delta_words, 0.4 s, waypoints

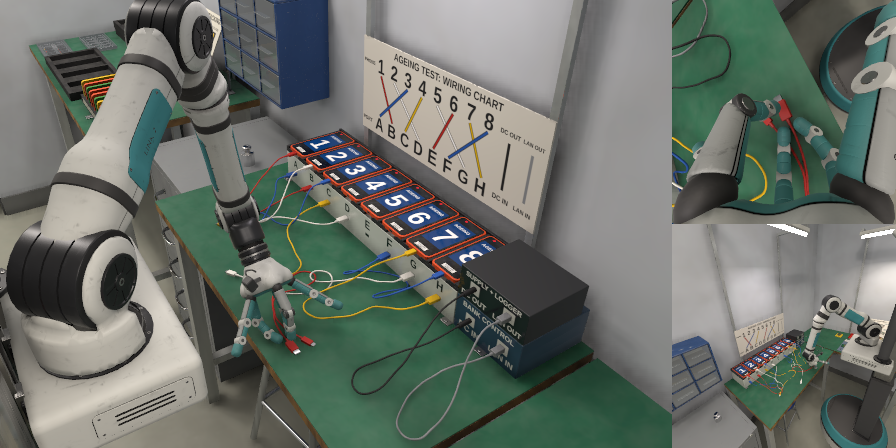R -104 837 848, 37 77 -53, -44 64 63, 25, tips 0 -21 146, 113 -37 129, 12 17 147, -12 17 147, -108 -35 133. Base. Camera 861, -1 57 82, 100 1 0

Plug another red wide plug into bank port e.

R right 3 down 4 near 4 cw 2 close 5t500503499i500500500m497497499r502497499l497499497 B500500500
